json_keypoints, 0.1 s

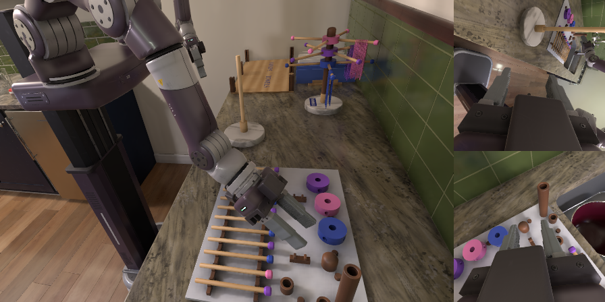R 588 -432 114, 75 -34 -57, -42 -91 -1, 41. L 257 265 203, 38 -67 -64, 12 -65 75, 66. Base. Camera 537 -739 508, -18 80 -57, 98 14 -11
{"right": {"points": [498.3, -391.4, 182.4, 600.5, -404.4, 113.8, 574.9, -459.9, 113.3]}, "left": {"points": [212.4, 345.4, 280.3, 262.6, 237.2, 235.2, 252.3, 293.5, 170.9]}, "base": [0.0, 0.0, 0.000]}

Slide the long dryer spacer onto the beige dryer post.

{"right": {"points": [515.7, -427.6, 183.3, 618.0, -446.9, 116.2, 589.5, -501.0, 116.1]}, "left": {"points": [212.5, 345.1, 280.8, 262.6, 237.0, 235.5, 252.3, 293.4, 171.3]}, "base": [0.1, 0.1, 0.000]}
